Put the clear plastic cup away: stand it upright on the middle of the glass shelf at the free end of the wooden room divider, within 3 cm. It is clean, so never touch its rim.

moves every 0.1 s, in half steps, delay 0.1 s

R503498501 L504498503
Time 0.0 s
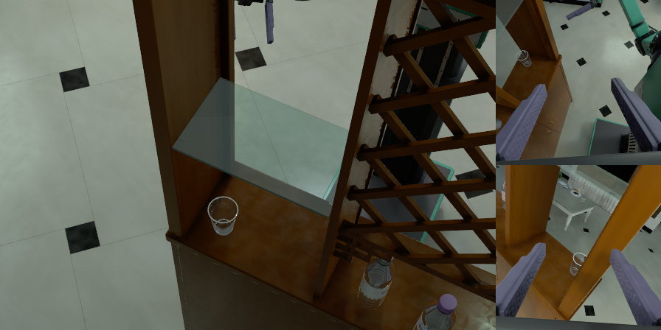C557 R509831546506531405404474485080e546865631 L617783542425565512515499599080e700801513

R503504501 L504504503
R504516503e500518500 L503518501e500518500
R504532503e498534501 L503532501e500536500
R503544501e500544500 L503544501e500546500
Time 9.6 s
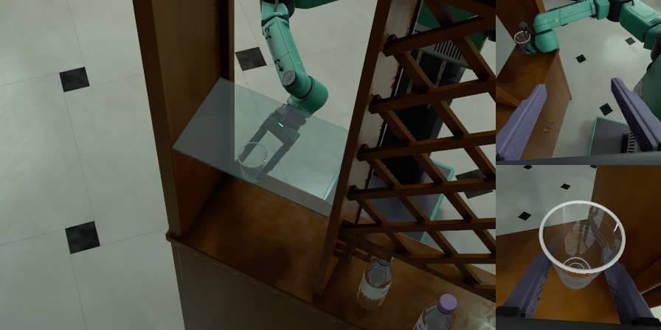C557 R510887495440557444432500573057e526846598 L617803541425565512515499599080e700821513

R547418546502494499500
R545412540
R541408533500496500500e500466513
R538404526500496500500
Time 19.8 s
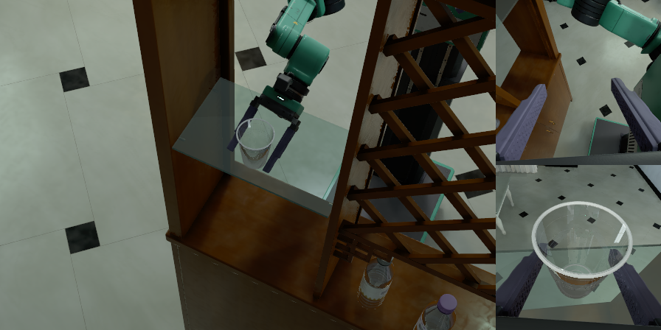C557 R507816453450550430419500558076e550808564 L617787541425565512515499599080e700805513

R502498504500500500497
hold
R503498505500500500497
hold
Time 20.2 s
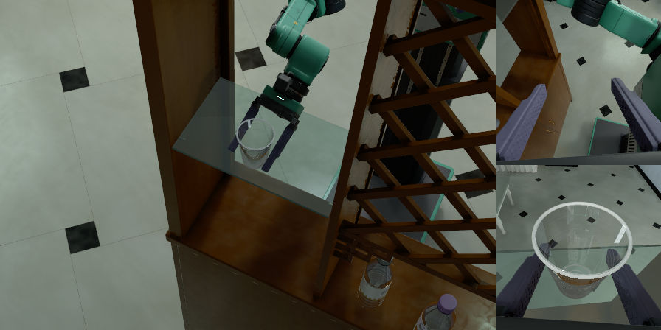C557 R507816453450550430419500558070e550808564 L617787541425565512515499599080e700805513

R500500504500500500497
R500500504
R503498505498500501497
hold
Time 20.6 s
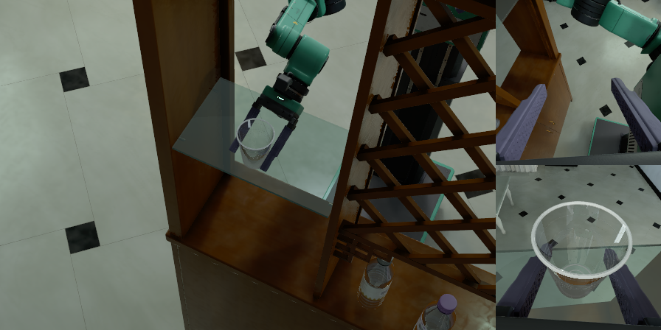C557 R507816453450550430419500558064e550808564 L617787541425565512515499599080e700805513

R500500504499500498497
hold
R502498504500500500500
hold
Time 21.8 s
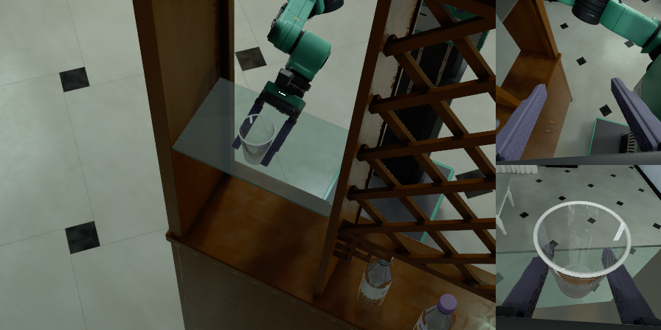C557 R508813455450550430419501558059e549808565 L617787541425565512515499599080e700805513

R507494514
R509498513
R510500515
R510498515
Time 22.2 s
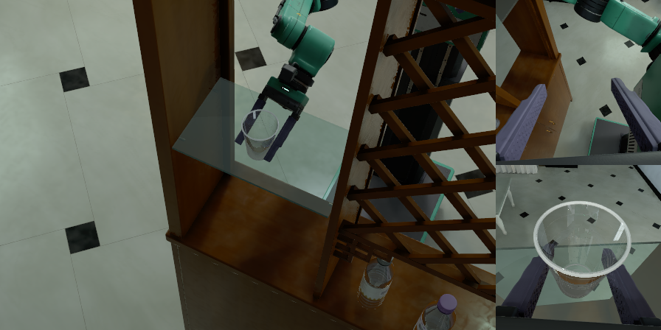C557 R509813457450550430419500558059e546808567 L617787541425565512515499599080e700805513

R510498515
R510500515
R507500514
R507498514
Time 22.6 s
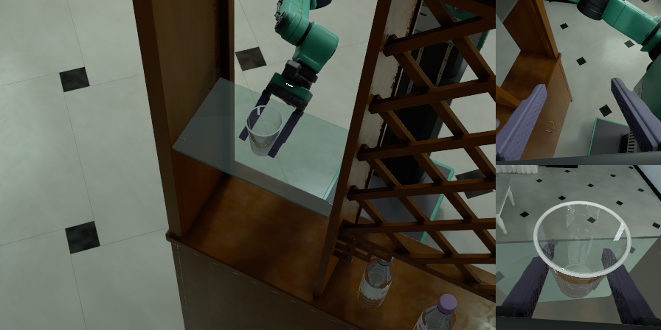C557 R511813459450550430419501558059e543809569 L617787541425565512515499599080e700805513

R509498513
R509500513
R510500515
R508498516
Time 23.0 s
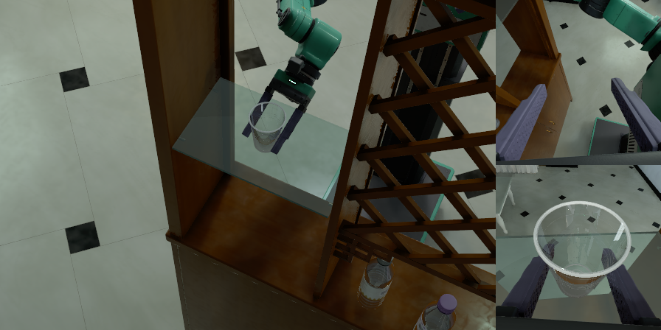C557 R513813462450550430419500558059e541810571 L617787541425565512515499599080e700805513

R509500513
R508504512
R505506511
R507508510
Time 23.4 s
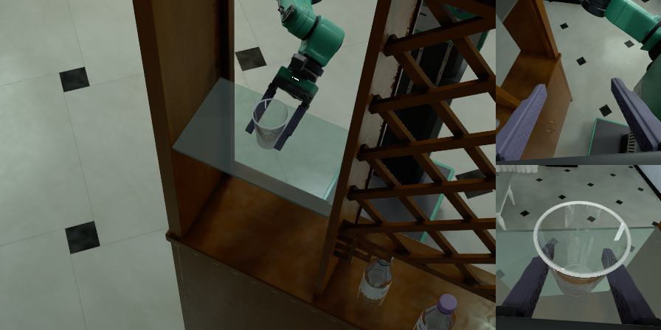C557 R514813464450550430419500558059e539811573 L617787541425565512515499599080e700805513

R504510509
R504510507
R503506505
hold
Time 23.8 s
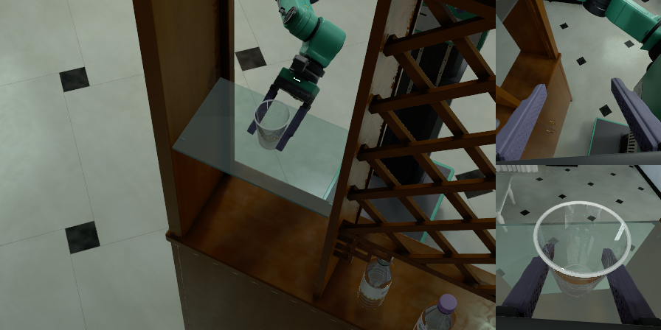C557 R515816465450550429419501558059e538812575 L617787541425565512515499599080e700805513

hold
R501500502500500500521
hold
hold
hold
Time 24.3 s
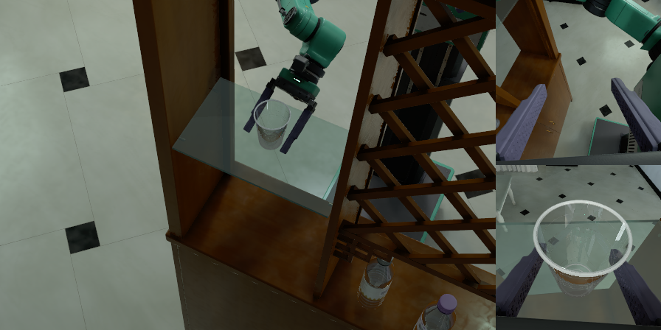C557 R515816465450550430419501558080e538812575 L617787541425565512515499599080e700805513

R504494509
R512490519
R521482532
R530474547
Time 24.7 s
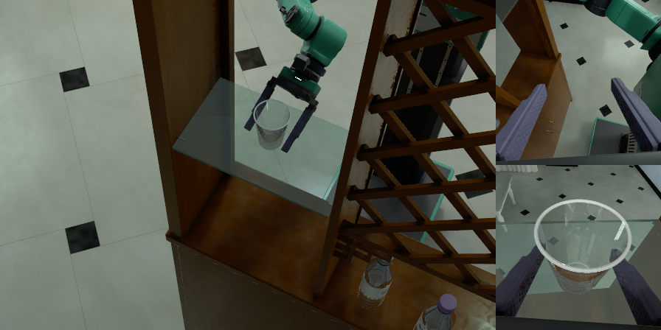C557 R516815466450550429419500558080e537812576 L617787541425565512515499599080e700805513

R541472560
R548472570
R551476571
R547482568
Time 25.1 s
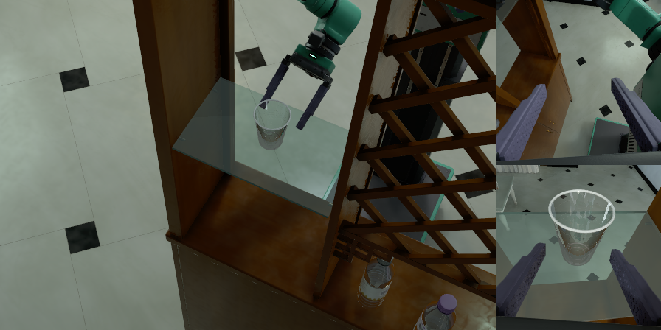C557 R525810478450549429419501558080e533811583 L617787541425565512515499599080e700805513

R539490556
R529494541
R520496526
R509498513
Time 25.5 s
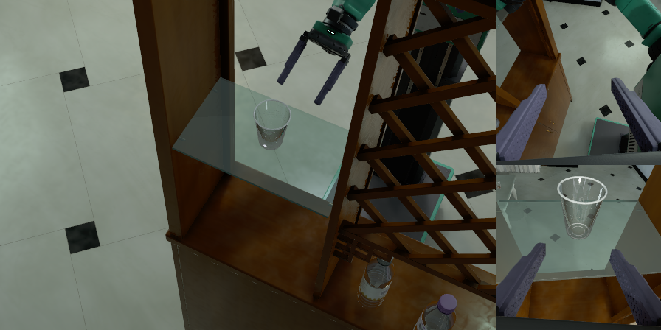C557 R533807490450549429419501558080e530810588 L617787542425565512515499599080e700805513

hold
hold
hold
hold
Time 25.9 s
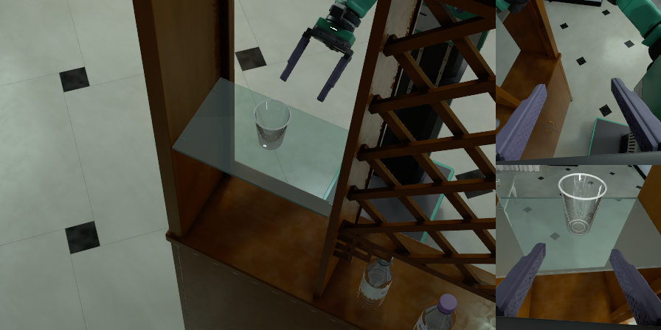C557 R534807491450550429419501558080e530810589 L617787541425565512515499599080e700805513

hold
R501498502
hold
hold
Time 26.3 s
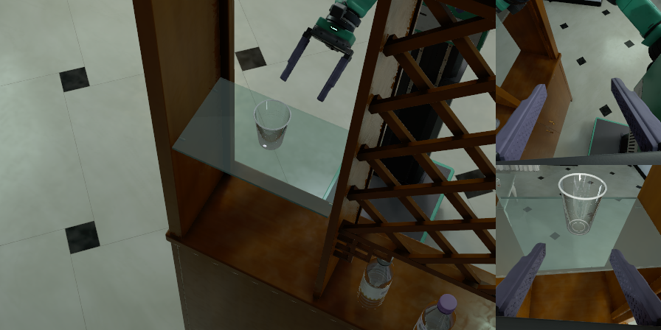C557 R534807492450550429419501558080e530809589 L617787541425565512515499599080e700805513

hold
hold
hold
hold
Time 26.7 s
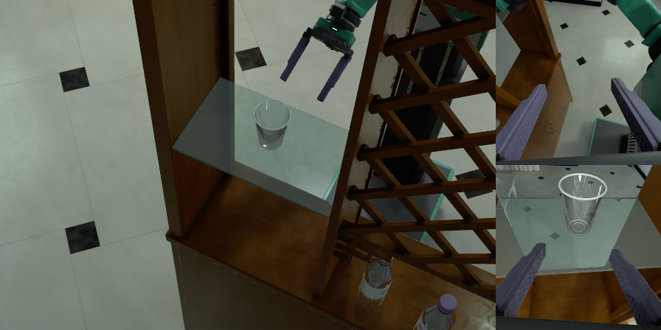C557 R534807491450550429419501558080e530809589 L617787541425565512515499599080e700805513

done
